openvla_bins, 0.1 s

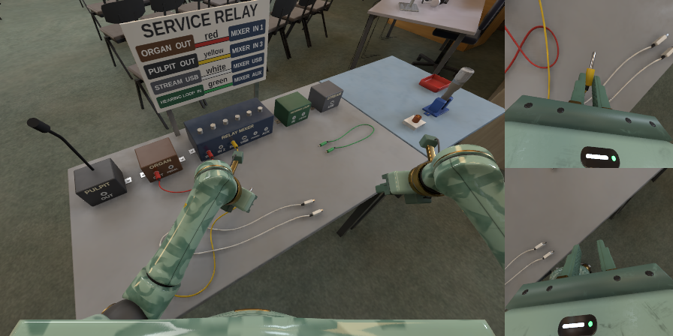R 356 55 558, 1 23 97, 100 -2 -1, 31. L -28 89 613, 22 28 93, 85 42 -33, 14. Base. Head 0 52. Camera 618, 0 -61 -79

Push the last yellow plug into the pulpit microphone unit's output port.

128 128 128 128 128 128 71 108 131 126 128 118 116 0 128 128 128 128 128
